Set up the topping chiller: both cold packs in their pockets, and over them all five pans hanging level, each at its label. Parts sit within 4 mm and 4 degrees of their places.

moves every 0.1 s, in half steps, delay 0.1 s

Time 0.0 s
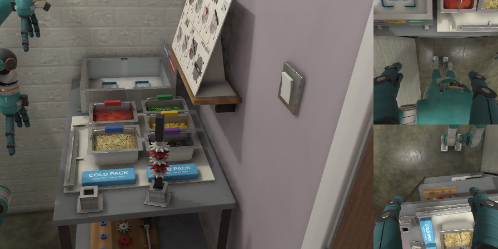C531 R385664490500600500487500599126t500425646i512574647m488574647e341590432 L371621579500600500513500401126t500575645i512426647m488426647e343587645

hold
B502498500
B506495499
B512489497
B518483496
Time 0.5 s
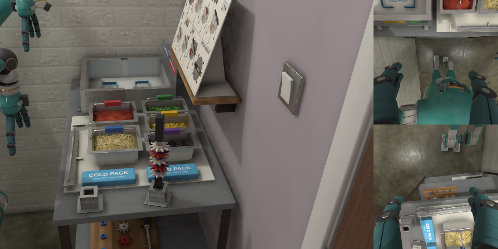C531 R387664488500600500487500599126t500425646i512574647m488574647e343590430 L374621577501600500513500401126t500575645i512426647m488426647e346587643

B524478495
B529473494
B533470493
B535467492
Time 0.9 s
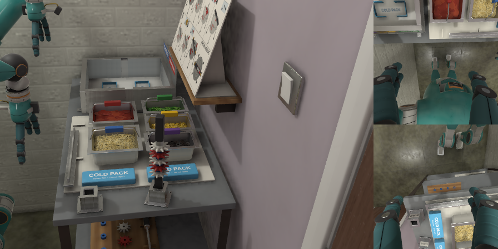C531 R400664476500600500489500599126t500425646i512574647m488574647e354590419 L388621566501600500511500401126t500575645i512426647m488426647e361587632

B537465491
B539463491
B539464492
B539464492
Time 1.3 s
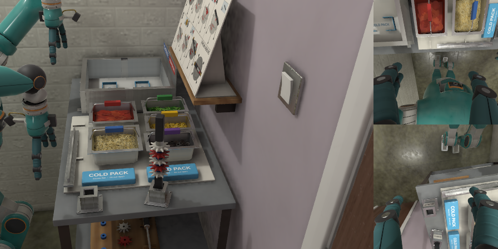C531 R414664462500600500491500600126t500425646i512574647m488574647e365590408 L404621552500600500509500400126t500575645i512426647m488426647e376587621

B538466492
B535467492
B531471493
B527475494
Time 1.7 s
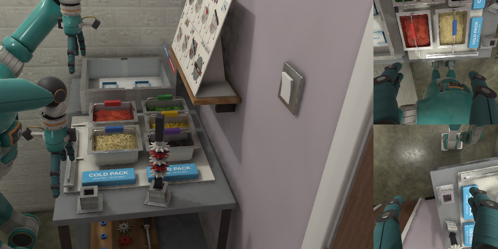C531 R432664445500600500494500600126t500425646i512574647m488574647e383590390 L424621535500600500506500400126t500575645i512426647m488426647e400587603

B523479495
B517484496
B511490498
hold
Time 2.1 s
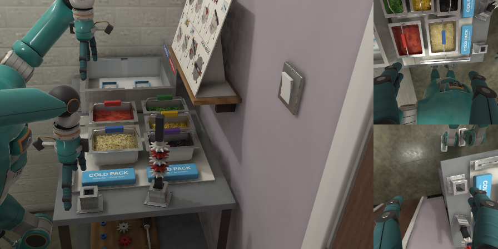C531 R440664437500600500495500600126t500425646i512574647m488574647e390590383 L433621527500600500505500400126t500575645i512426647m488426647e410587595

hold
hold
hold
hold
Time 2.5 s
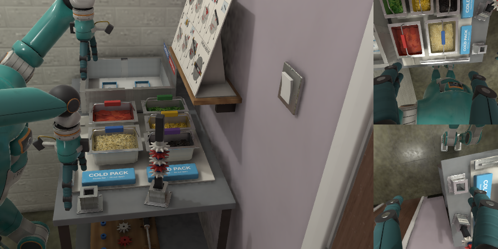C531 R439664438500600500495500600126t500425646i512574647m488574647e390590383 L432621527500600500505500400126t500575645i512426647m488426647e410587595

hold
hold
R499500494 L503484492499500498500t500497500i500503500m500503500
R502500488 L509468476500498496500t500489500i500511500m500511500
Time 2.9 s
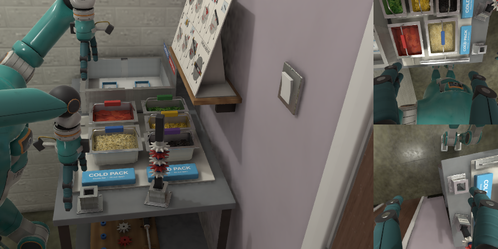C531 R439664437500600500495500600126t500425646i512574647m488574647e390590383 L433620527501600499505499400126t500574646i512427647m488427647e410586594

R500500485 L520466446502494488500t500488500i500512500m500512500
R500500485 L529472417502492484500t500489500i500511500m500511500
R500500485 L536484402503490481500t500492500i500511500m500511500e515466410
R502500484 L538494398502488480500t500494500i500510500m500510500e511470406
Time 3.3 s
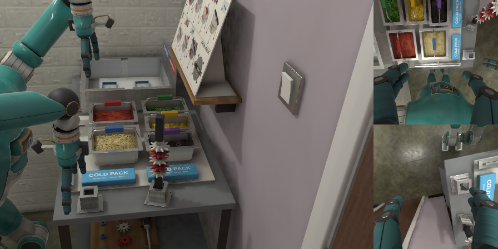C531 R439664434500600500495500600126t500425646i512574647m488574647e390592381 L438614514509600501509500400105t500562646i512440647m488440647e413582584

R501500482 L537510401502490480500t500495500i500504500m500504500
R501500478 L535530406502492480500t500495500i500503500m500503500e529506416
R501500473 L528560424502492484500t500496501i500507500m500507500e534520437
R501500471 L524586444500494489500t500502500i500502500m500502500
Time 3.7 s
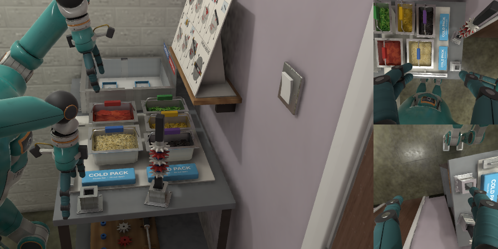C531 R440664429500600500495500600126t500425646i512574647m488574647e388596376 L447621491524597505518500402090t500555646i512448647m488448647e419580561

R501500473 L516600462499498494500t500500499i500501500m500501500
R501498473 L510606474500500496500t500486499i500509500m500509500e543546483
R501500473 L507606482t500497500i500498500m500498500e545552487
R501500478 L506608484t500501500e538548488
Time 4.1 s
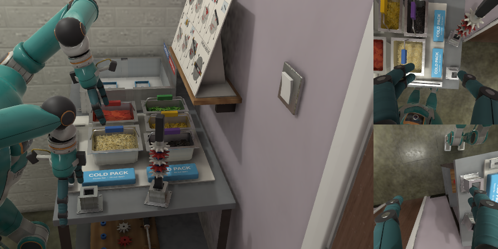C531 R440664423500600500495500600126t500425646i512574647m488574647e387603371 L450643485527596505519500402077t500547646i512454647m488454647e427589557

R501500482 L507610486e531542486
R500500485 L506606489500498500500
R501500487 L505586491
R501500487 L503562492
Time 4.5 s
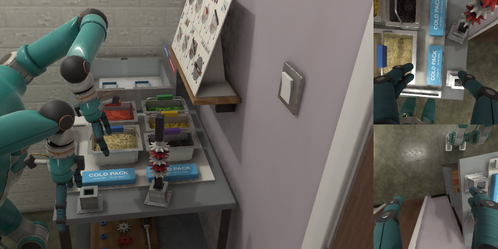C531 R440664420500600500495500600126t500425646i512574647m488574647e386607368 L451664482527596506519500402088t500553646i512448647m488448647e434597554

R501500487 L502540495
R500500489 L501522497
R499500494
hold
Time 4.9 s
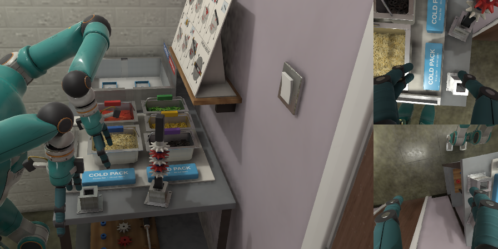C531 R440664417500600500495500600126t500425646i512574647m488574647e386610366 L451671482527596505519500402088t500553646i512448647m488448647e435600553

hold
hold
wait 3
L502522499500502500500t500502500i500498500m500498500
L505546498
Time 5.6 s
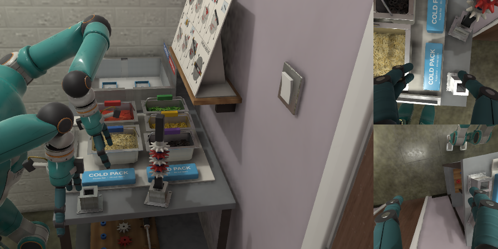C531 R440664417500600500495500600126t500425646i512574647m488574647e386610366 L451672482527596505519500402089t500554646i512448647m488448647e436601553

L507570497
L509582496500502500500
L505578498e515534489
L502562499
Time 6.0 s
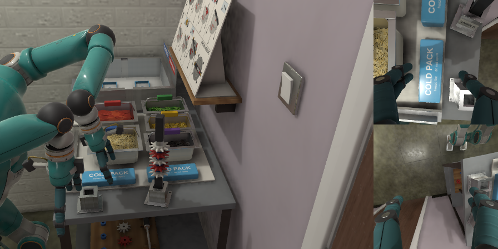C531 R440664417500600500495500600126t500425646i512574647m488574647e386610366 L453688481527596505517500402092t500555646i512446647m488446647e439609550

L500540500
L500524500
hold
hold
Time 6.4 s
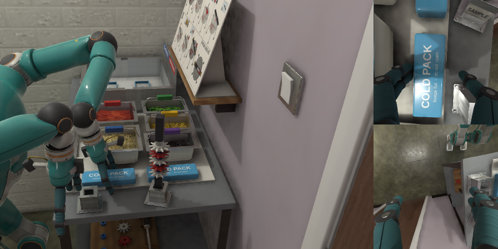C531 R440664417500600500495500600126t500425646i512574647m488574647e386610366 L453694481527596505517500402092t500555646i512446647m488446647e440612549

hold
Lt500479500i500519500m500519500
Lt500472501i500521501m500521501
Lt500471499i500524499m500524499
L500500500t500475498i500523497m500523497
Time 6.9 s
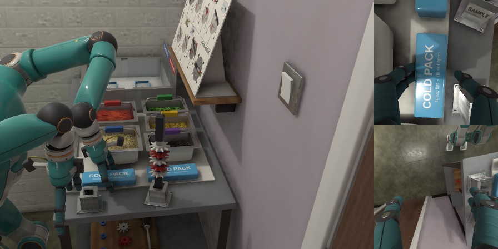C531 R440664417500600500495500600126t500425646i512574647m488574647e386610366 L453694481527596505517500402057t500535647i512461648m488461648e440612549

Lt500474495i500523495m500523495
Lt500470492i500523495m500523495
Lt500468490i500523495
Lm500523495
Lt500469490
hold
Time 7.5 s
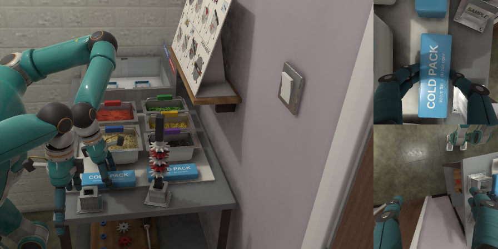C531 R440664417500600500495500600126t500425646i512574647m488574647e386610366 L453693481527596505517500401052t500532648i512464648m488464648e440612549

hold
L500480500
L499456503500498500500
L498424512500496500500
L496404526500492500500
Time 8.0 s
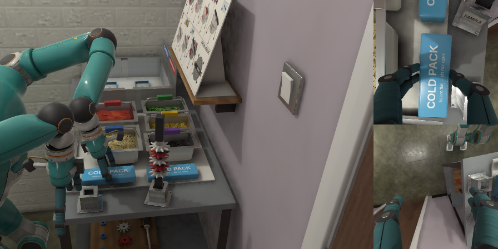C531 R440664417500600500495500600126t500425646i512574647m488574647e386610366 L453687481527596505518500402052t500532648i512464648m488464648e440610550

L495398544500486500500
L495406559500480500500e469446559
L494422577500474500500e466452567
L491434589500470500500
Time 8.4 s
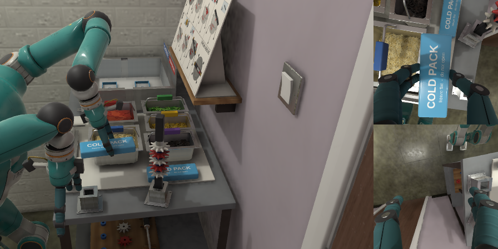C531 R440664417500600500495500600126t500425646i512574647m488574647e386610366 L452667492527596508530499404052t500532648i512464648m488464648e434599560

L490448598501466502500
L491460604501464502500
L490470607500464500500
L489474610502462499500e454492585
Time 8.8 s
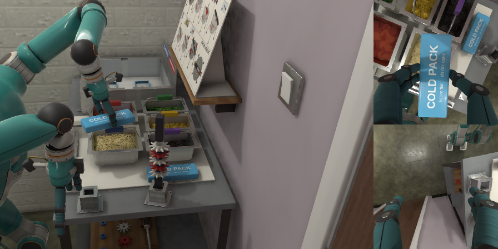C531 R440664417500600500495500600126t500425646i512574647m488574647e386610366 L450657514524596514553499415052t500532648i512464648m488464648e427593578

L491478609503462501500e452498580
L491480609501464502500e448506581
L492486611501462502500e447514580
L491490609500462500500e445518574
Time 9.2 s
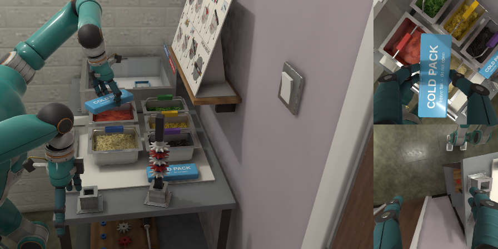C531 R440664417500600500495500600126t500425646i512574647m488574647e386610366 L447652541518596520576499436052t500532648i512464648m488464648e413594601

L491494609500462500500
L491494609502464499500
L492496611503464501500
L490498611501462502500
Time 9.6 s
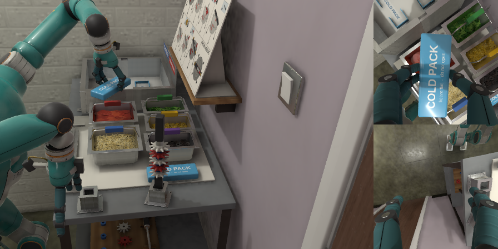C531 R440664417500600500495500600126t500425646i512574647m488574647e386610366 L445651565512596525591499459052t500532648i512464648m488464648e400601616

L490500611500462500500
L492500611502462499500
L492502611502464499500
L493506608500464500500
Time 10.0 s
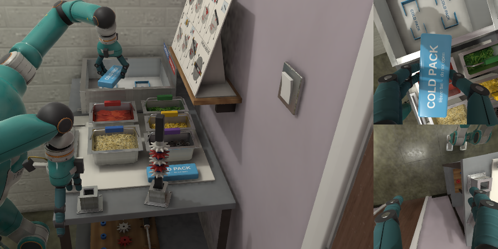C531 R440664417500600500495500600126t500425646i512574647m488574647e386610366 L443651589505596527599499486052t500532648i512464648m488464648e387610626

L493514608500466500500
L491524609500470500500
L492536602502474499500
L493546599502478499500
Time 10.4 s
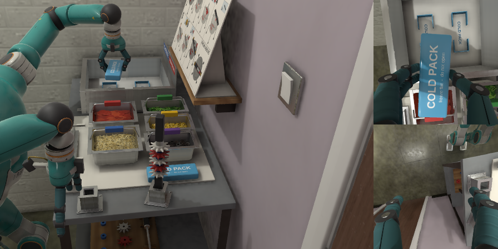C531 R440664417500600500495500600126t500425646i512574647m488574647e386610366 L440656613498596527600499509052t500532648i512464648m488464648e376617631

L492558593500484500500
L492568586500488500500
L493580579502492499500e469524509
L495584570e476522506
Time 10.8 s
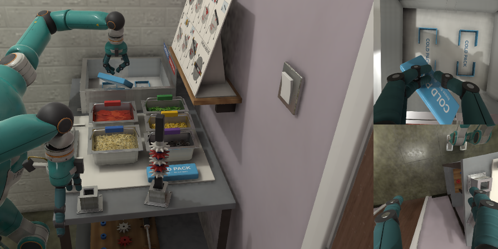C531 R440664417500600500495500600126t500425646i512574647m488574647e386610366 L438671632495596526598500519000t500503639i512486643m488485643e368622633

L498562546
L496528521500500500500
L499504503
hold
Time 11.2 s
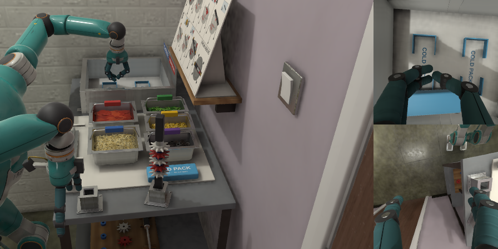C531 R440664417500600500495500600126t500425646i512574647m488574647e386610366 L438679638495596527598499520000t500502638i512486643m488486643e366624633

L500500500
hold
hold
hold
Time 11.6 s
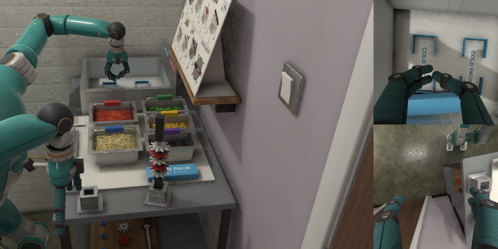C531 R440664417500600500495500600126t500425646i512574647m488574647e386610366 L438679638496596527598499519000t500502638i512487643m488486643e366624633

Lt500515508i500499504m500499504
Lt500527508
Lt500531508
Lt500530504
Lt500530500
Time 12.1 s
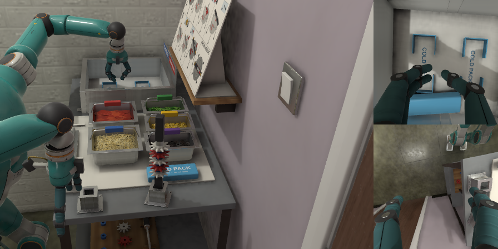C531 R440664417500600500495500600126t500425646i512574647m488574647e386610366 L438679638496596527598499519026t500529647i512485647m488485647e366624633

Lt500525499
Lt500519499
Lt500512500
Lt500510500
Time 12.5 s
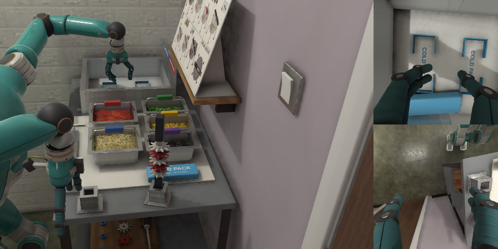C531 R440664417500600500495500600126t500425646i512574647m488574647e386610366 L438679638496596527598499519055t500558647i512485647m488485647e366624633

Lt500509499
Lt500510499
Lt500508498
hold
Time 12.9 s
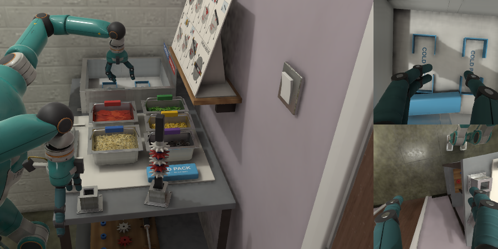C531 R440664417500600500495500600126t500425646i512574647m488574647e386610366 L438679638496596527598499519067t500569646i512485647m488485647e366624633

L502500499500506500500
L505500496499514503500t500501500
L508502492499524503500
L511502491501530502500
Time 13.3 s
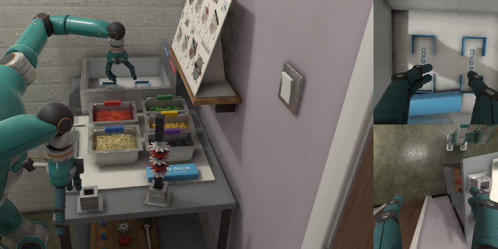C531 R440664417500600500495500600126t500425646i512574647m488574647e386610366 L438679638496596527599500515070t500573645i512485647m488485647e366624633

L513502490501534502500
L513502490501536502500
L512504488501538502500
L512502488501536502500
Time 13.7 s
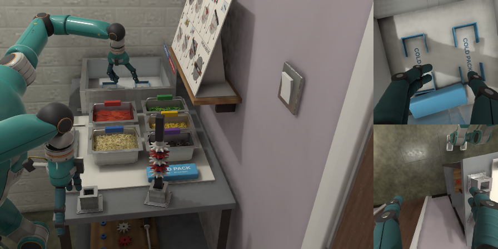C531 R440664417500600500495500600126t500425646i512574647m488574647e386610366 L441679636502596528599502487071t500573645i512485647m488485647e366623633

L513502490501536502500
L513502490501536502500
L513504490501536502500
L513502490501536502500
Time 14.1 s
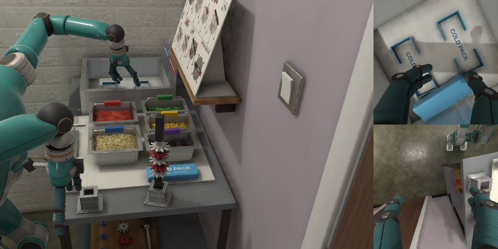C531 R440664417500600500495500600126t500425646i512574647m488574647e386610366 L444680633507596527593504464071t500573645i512485647m488485647e366623633

L512502488499536503500
L512502488500536504500
L513502490501536502500
L513502490501536502500
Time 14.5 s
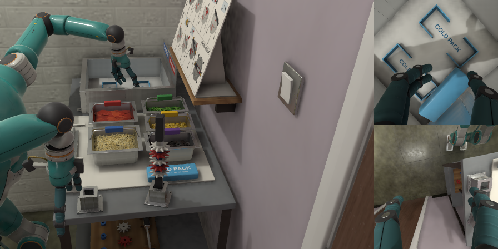C531 R440664417500600500495500600126t500425646i512574647m488574647e386610366 L447680631512596525578506437071t500573645i512485647m488485647e366623633

L511502491501536502500
L513502490501536502500
L513504490501536502500
L513502490501536502500
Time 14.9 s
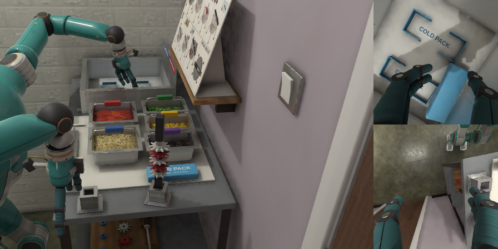C531 R440664417500600500495500600126t500425646i512574647m488574647e386610366 L450681629516596522561508421071t500573645i512485647m488485647e367623633

L513502490499536503500
L513502490499534503500
L510502493501528502500
L508500494501522502500
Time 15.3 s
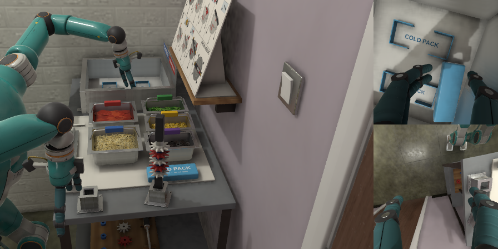C531 R440664417500600500495500600126t500425646i512574647m488574647e386610366 L453682626519597517538509408071t500573645i512485647m488485647e368622633

L505500496500514500500
L504500498500508500500
hold
hold
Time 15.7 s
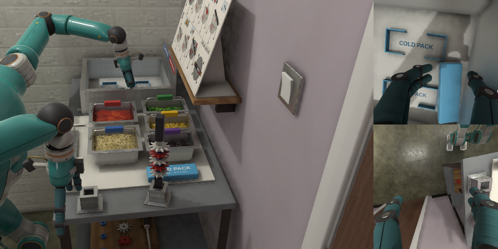C531 R440664417500600500495500600126t500425646i512574647m488574647e386610366 L454682626521597515526510404071t500573645i512485647m488485647e368622633

hold
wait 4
L496506495503498503500
L492514492508496508500
L490520491508496508500
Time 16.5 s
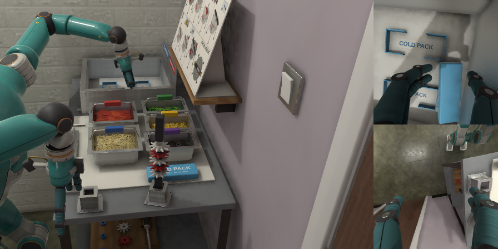C531 R440664417500600500495500600126t500425646i512574647m488574647e386610366 L453682625519597517527512404071t500573645i512485647m488485647e369622633

L488524492505496507500
L487526495
L485524496501498502500
L481520495t500502499
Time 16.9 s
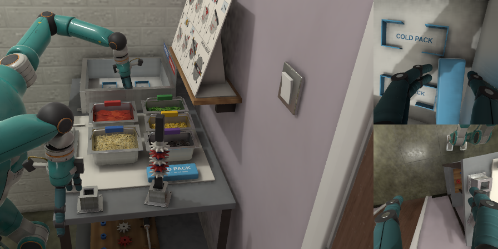C531 R440664417500600500495500600126t500425646i512574647m488574647e386610366 L451687624515597520529516405071t500573645i512485647m488485647e370622633

L479516496t500503499
L481510497t500507498
L486506497t500510496
Lt500512495
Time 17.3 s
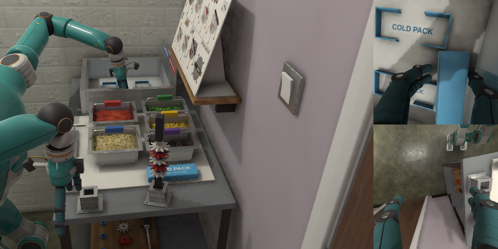C531 R440664417500600500495500600126t500425646i512574647m488574647e386610366 L447690623515597521529516406072t500574645i512485647m488485647e367623633

Lt500514493
L500500496500502500500t500515492
Lt500514491
Lt500509495i500508499m500509499
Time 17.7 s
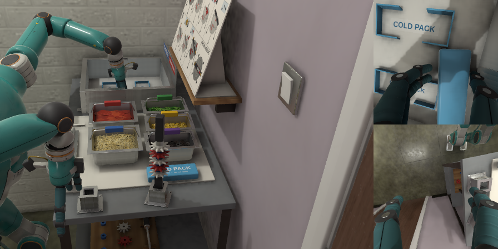C531 R440664418500600500495500600126t500425646i512574647m488574647e386610366 L446691624515597521530516406075t500578645i512485647m488485647e366623633

L500500491t500501499i500521490m500521490
Lt500488502
Lt500475506i500514491m500514491
Lt500465507i500512491m500512491
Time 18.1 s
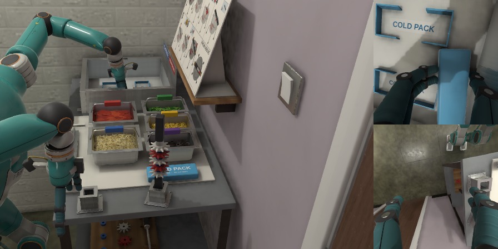C531 R440664417500600500495500600126t500425646i512574647m488574647e386610366 L446691623515597521530516406058t500575645i512500641m488500641e366623633

Lt500464506i500517488m500516488
Lt500464505
Lt500464504
hold
Lm500519487
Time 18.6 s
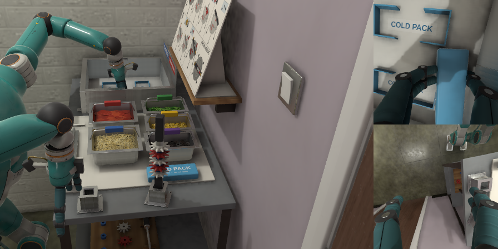C531 R440664417500600500495500600126t500425646i512574647m488574647e386610366 L446691623515597521529516406055t500568646i512497642m488497641e366623633

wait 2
L500486504
L499470507
L499462507
L498462505
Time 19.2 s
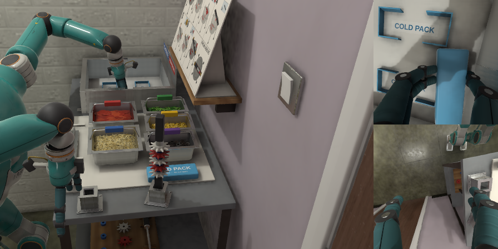C531 R440664417500600500495500600126t500425646i512574647m488574647e386610366 L446688624515597521529516406054t500568646i512496642m488496641e365623633

L500470504
L500482504
hold
hold
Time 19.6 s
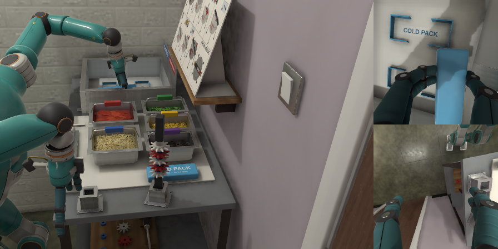C531 R440664417500600500495500600126t500425646i512574647m488574647e386610366 L446682625515597521529516406054t500568646i512496642m488496641e364622633

hold
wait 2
Rt500508500i500492500m500492500 L499480498496500502500
Rt500512500i500488500m500488500 L499456498494502501500
R501496506504500500500t500511500i500489500m500489500 L497430499493502499500
